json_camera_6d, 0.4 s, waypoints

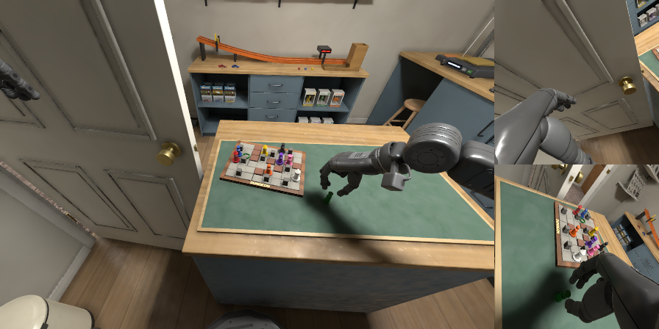R 239 65 505, -1 71 70, -70 -50 51, 24, tips 15 27 125, 24 66 126, 6 67 126, -10 41 66, -22 39 60. L -374 -84 279, -1 71 70, 14 70 -70, 96, tips 15 12 123, 21 -106 124, 4 -106 125, -13 -107 122, -28 -104 102. Base. Camera 1331, 1 -71 -70
{"right": {"position": [0.239, 0.065, 0.505], "rotation": [-0.714, 0.485, -0.505, -0.700, -0.505, 0.505], "gripper": 0.024, "thumb": [0.015, 0.027, 0.125], "index": [0.024, 0.066, 0.126], "middle": [0.006, 0.067, 0.126], "ring": [-0.010, 0.041, 0.066], "little": [-0.022, 0.039, 0.060]}, "left": {"position": [-0.374, -0.084, 0.279], "rotation": [0.991, -0.087, 0.104, 0.135, 0.697, -0.704], "gripper": 0.096, "thumb": [0.015, 0.012, 0.123], "index": [0.021, -0.106, 0.124], "middle": [0.004, -0.106, 0.125], "ring": [-0.013, -0.107, 0.122], "little": [-0.028, -0.104, 0.102]}, "base": [0.000, 0.000, 0.000]}

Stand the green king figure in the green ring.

{"right": {"position": [0.238, 0.087, 0.526], "rotation": [-0.715, 0.484, -0.505, -0.699, -0.505, 0.506], "gripper": 0.016, "thumb": [0.015, 0.032, 0.125], "index": [0.023, 0.060, 0.126], "middle": [0.006, 0.062, 0.126], "ring": [-0.010, 0.041, 0.065], "little": [-0.021, 0.039, 0.059]}, "left": {"position": [-0.374, -0.084, 0.278], "rotation": [0.991, -0.085, 0.105, 0.135, 0.695, -0.706], "gripper": 0.096, "thumb": [0.015, 0.012, 0.123], "index": [0.021, -0.106, 0.124], "middle": [0.004, -0.106, 0.125], "ring": [-0.013, -0.107, 0.122], "little": [-0.028, -0.104, 0.102]}, "base": [0.000, -0.001, 0.000]}
